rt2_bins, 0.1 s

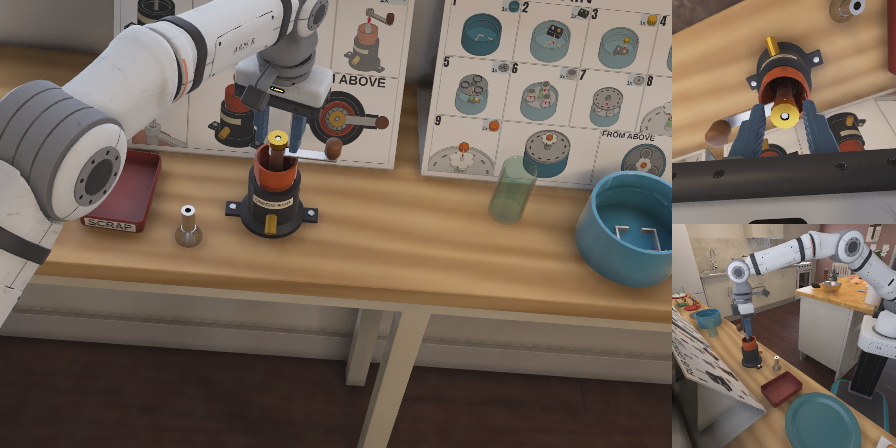R 508 -544 159, 1 0 -100, 58 81 1, 35. Camera -305 -253 1055, 57 -28 -78, -31 -94 11

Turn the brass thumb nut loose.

0 128 128 128 128 128 128 255
